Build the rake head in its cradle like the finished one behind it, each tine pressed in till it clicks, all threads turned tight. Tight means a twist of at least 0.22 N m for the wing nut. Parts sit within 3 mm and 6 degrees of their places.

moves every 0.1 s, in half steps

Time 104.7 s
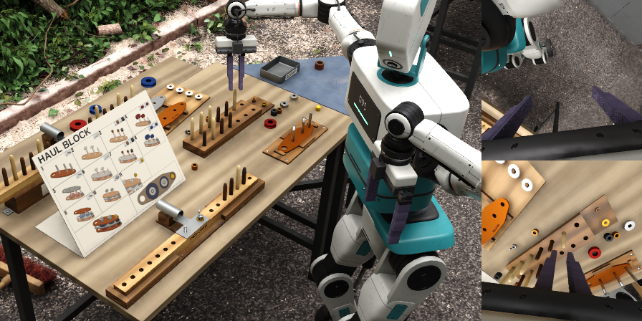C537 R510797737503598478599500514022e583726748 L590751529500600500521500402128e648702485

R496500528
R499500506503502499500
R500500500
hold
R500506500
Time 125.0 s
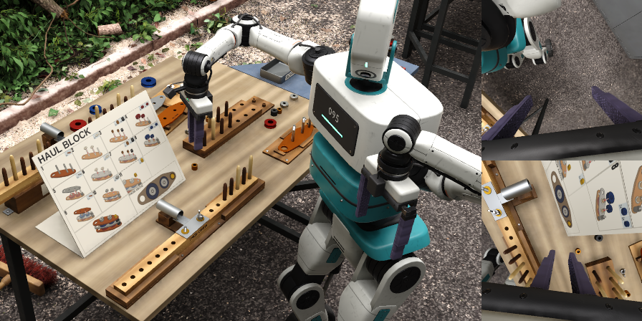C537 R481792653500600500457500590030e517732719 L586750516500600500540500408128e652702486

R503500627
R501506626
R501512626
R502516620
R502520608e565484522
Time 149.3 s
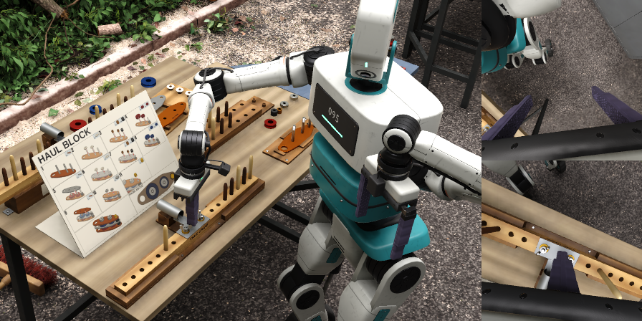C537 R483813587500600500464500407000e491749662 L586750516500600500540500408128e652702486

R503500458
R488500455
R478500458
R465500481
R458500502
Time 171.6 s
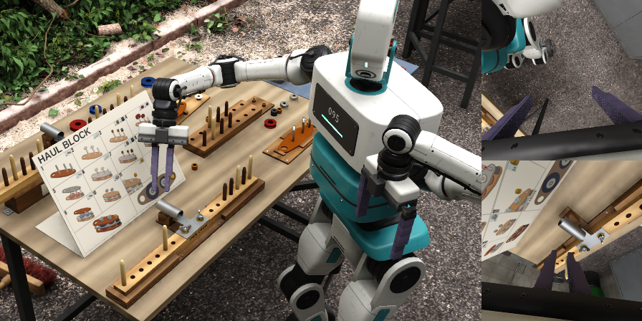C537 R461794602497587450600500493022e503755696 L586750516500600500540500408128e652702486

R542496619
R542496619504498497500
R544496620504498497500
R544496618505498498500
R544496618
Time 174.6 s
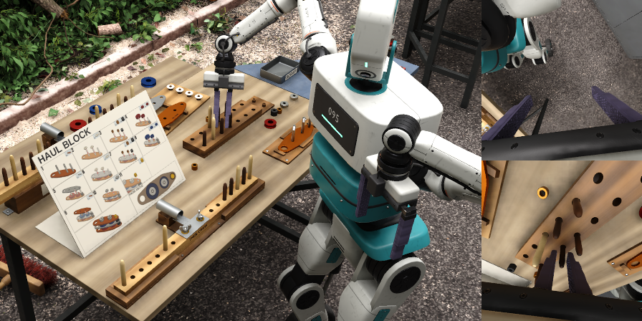C537 R499814704498591459600500494022e559705732 L586750516500600500540500408128e652702486

hold
R500500500500500500478
hold
hold
hold
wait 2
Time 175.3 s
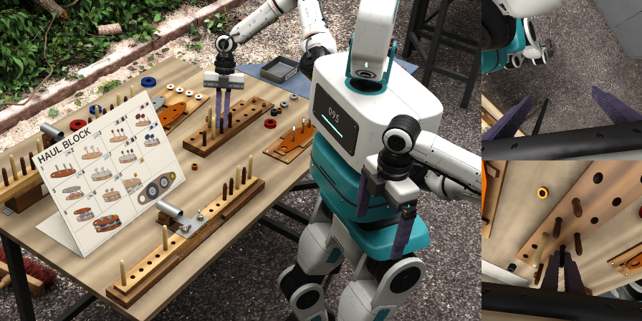C537 R499814704498591459600500494010e559705732 L586750516500600500540500408128e652702486

R500494500
R500470500
R503444495e528480495
R513432473499500497500e533476493
R519434444496500495500
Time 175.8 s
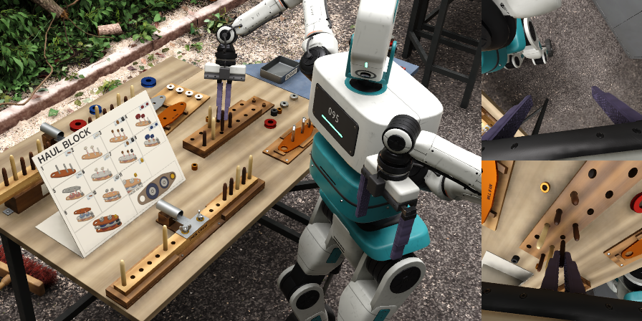C537 R500804701498591459600499494010e564701731 L586750516500600500540500408128e652701486

R513444414494500494500
R505452391491500495500
R490464382491500495500
R474472381492502493500e448518503
R464480379492502493500e430536507
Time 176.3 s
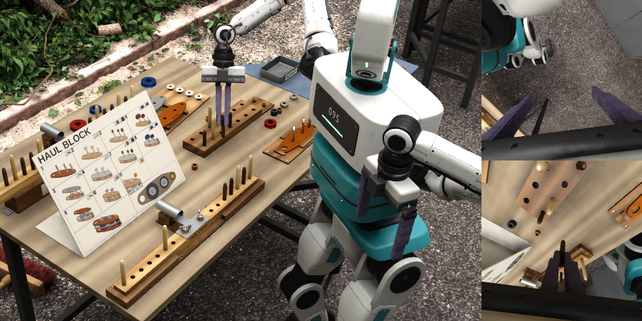C537 R499791673503589454600494494010e559698730 L586751516500600499540500408128e652702486

R457486383493500496500e417550505
R451490386494500499500e409568500
R447494389494502499500e406598496
R447498393
R448500400498502499500
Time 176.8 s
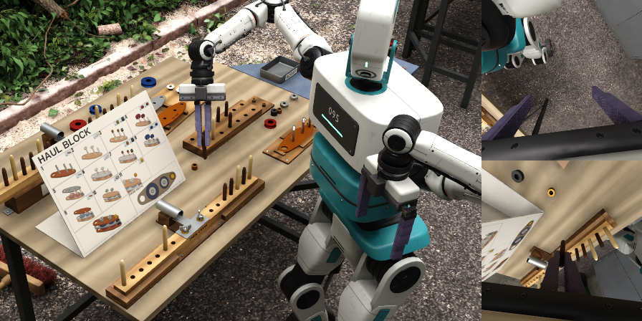C537 R486789641505587450599491494010e534722729 L586750516500600499540500408128e652702486

R446502399
R443504391e406630409
R444508387
R446508386501500503500
R449510385
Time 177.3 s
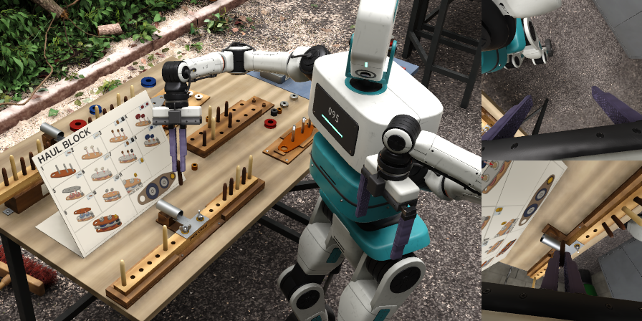C537 R470790612505587450599490493011e508754704 L586750516500600499540500408128e652702486

R449514385502500505500
R452516384503498506500
R455518384504498505500
R456520385504500505500
R459520384503500506500
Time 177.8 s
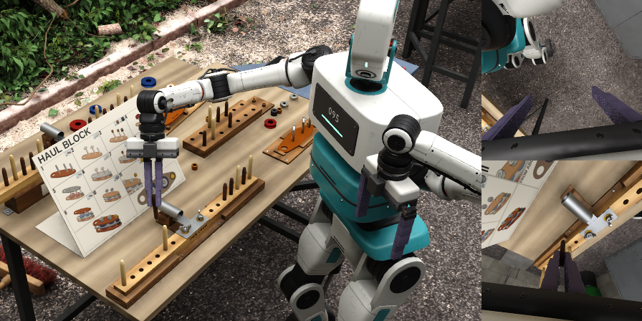C537 R456795580504589454600492494011e495757670 L586750516500600499540499408128e652701486

R464522382502500508500
R469524382504500509500
R474526390505500507500
R478526399503500506500
R485526419503500506500
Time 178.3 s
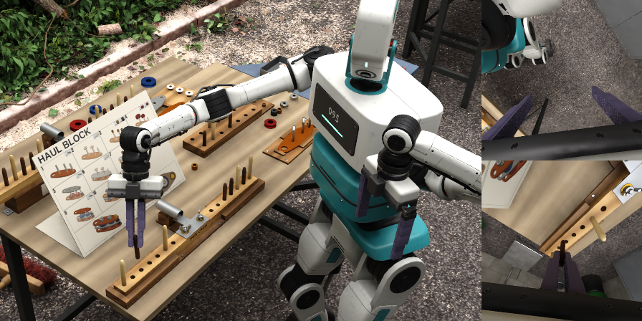C537 R448801550500591458600497495011e495749636 L586751516500600499540499408128e652701486

R491524442502500505500
R492518468500500504500
hold
hold
hold
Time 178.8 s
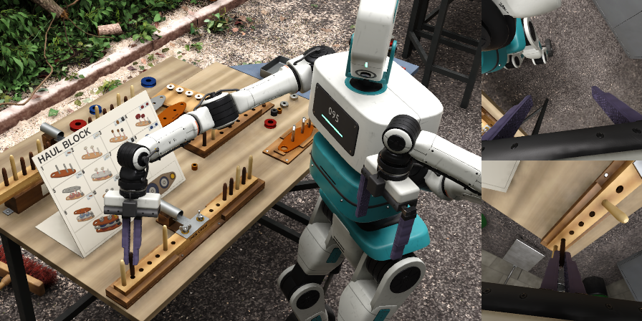C537 R447804542498591459600500495011e498746625 L586750516500600500540500408128e652702486

R499504497
R499508497
R499514497
R500522500
R500528500
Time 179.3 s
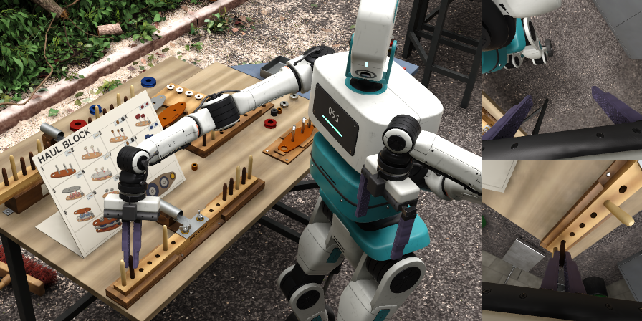C537 R447807541498591459600500495011e499747624 L586750516500600500540500408128e652702486

R500532500
R500532500
R500530500
R499534502
R499532502
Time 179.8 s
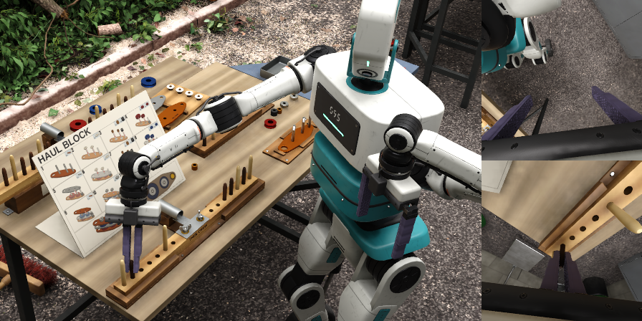C537 R447811541497591458600500495011e500748623 L587750517500600499540500408128e652702486

R499526502
R499520502
R499518502
hold
hold
R499528502
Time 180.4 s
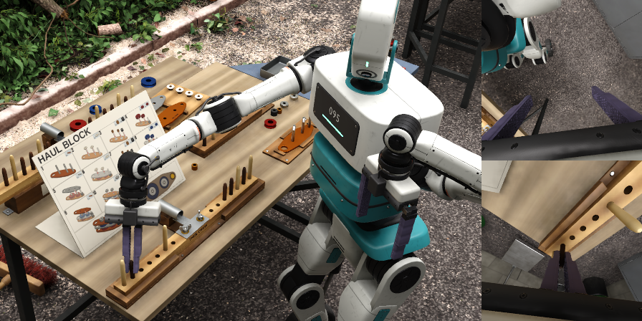C537 R447811541498591459600500495011e499748623 L586750517500600499540500408128e652702486

R499536502
R499542502
R498546504
R498546504
hold
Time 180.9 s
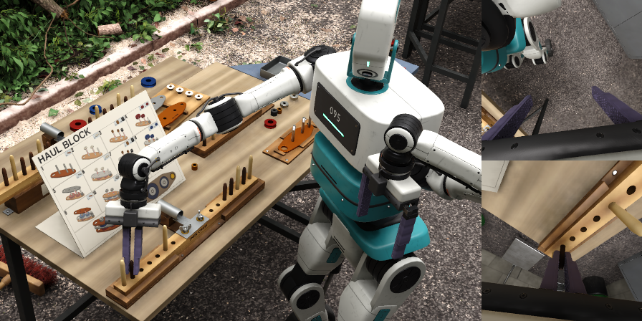C537 R447812541498591458600500495011e500748623 L587750517500600499540500408128e652702486

R500526504
R500516504
R500512504
hold
hold
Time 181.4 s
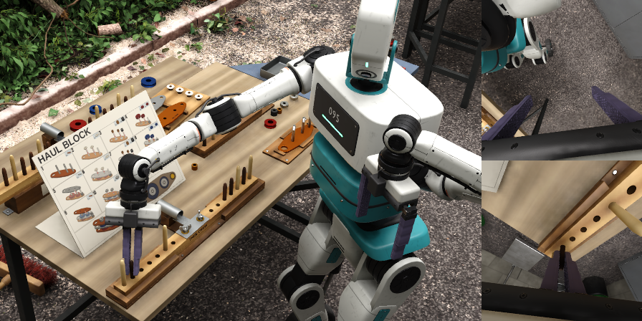C537 R447812540498591458600500495011e499749624 L586750516500600500540500408128e652702486

R498502499500500500500
hold
hold
hold
R500500500
hold
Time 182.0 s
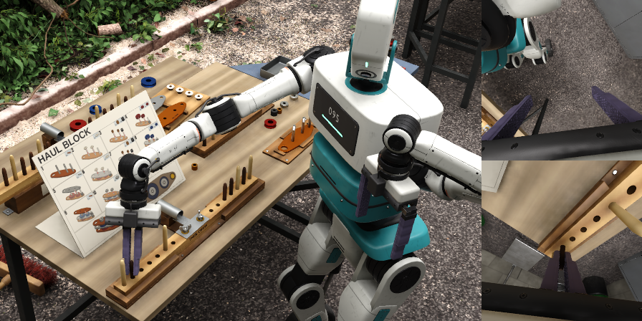C537 R447812540498591458600500495011e499749624 L586750516500600500540500408128e652702486

hold
hold
R500500500500500500511
hold
hold
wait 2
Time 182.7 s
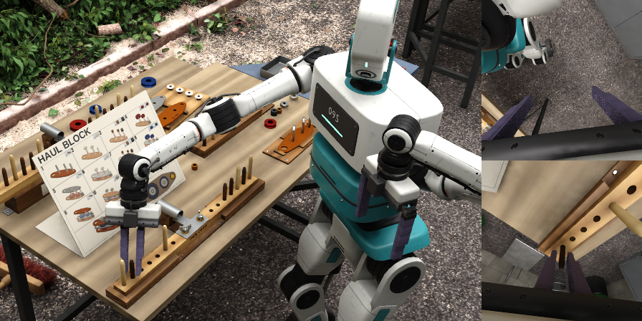C537 R447812540498590457600500495022e499749625 L586750516500600500540500408128e652702486

hold
R500496500503500499500
R499472502504500500500
R498450504
R497442505
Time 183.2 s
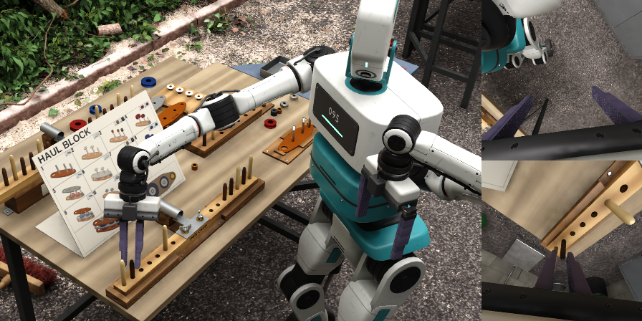C537 R447805541497591459600500495022e498746624 L586750516500600500540500408128e652702486

R502450508501500498500
R504470530
R507490561503498499500
R512500594505498498500
R516498612505498498500
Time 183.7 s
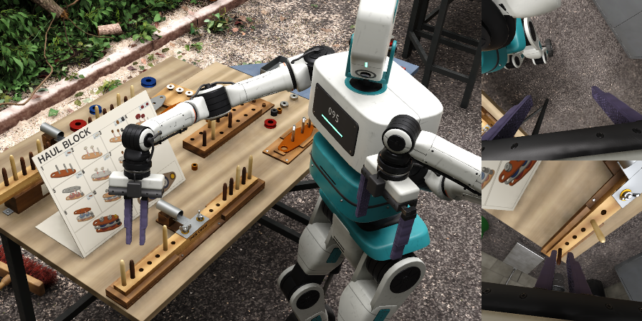C537 R449799557498592462600500495022e493749640 L586750516500600500540500408128e652702486

R519496623505496498500
R520496625505496498500
R523496624505496498500
R523494624506496497500
R524492623506496497500
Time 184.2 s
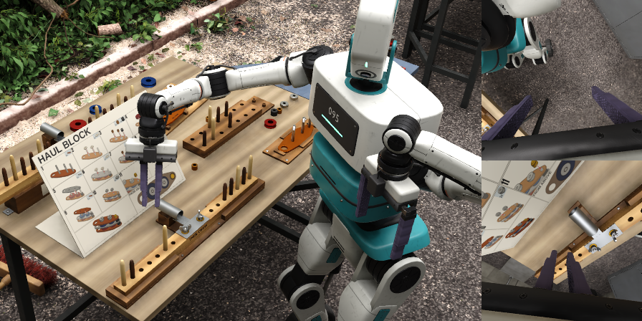C537 R455797591499594466600500498022e494753672 L586750516500600500540500408128e652702486

R525492624506496497500
R525492624506498497500
R528492623505498498500
R529490621505496498500
R529490621505496498500
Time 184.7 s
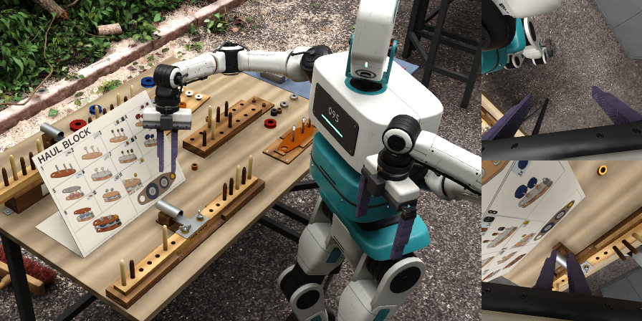C537 R463795625500596471600500501022e504749701 L586750516500600500540500408128e652702486

R531492622505498498500
R531492622505498498500
R532492620505498498500
R535494620505498498500
R536496618
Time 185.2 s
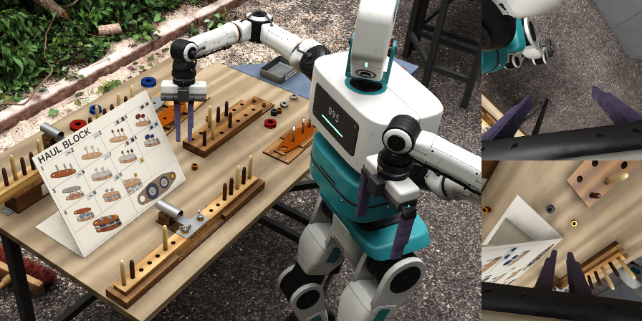C537 R473793659501597476600499502022e525734724 L586750516500600500540500408128e652702486

R535500620503498499500
R535502620504498500500
R535504620
R535506620e577436510
R533510619503498499500e565458506
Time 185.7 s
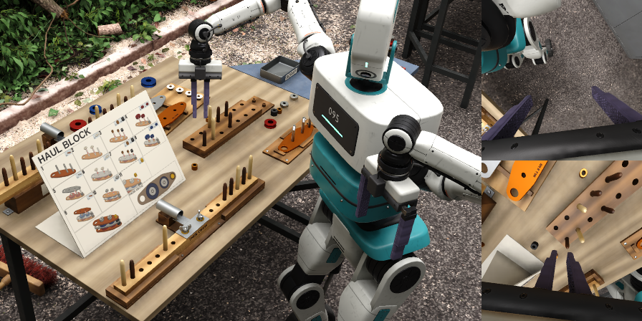C537 R483794692501597477600500503022e549709732 L586751516500600500540500408128e652702486

R530512608
R526512594502500501500
R519512572504500502500
R513508551
R506504526
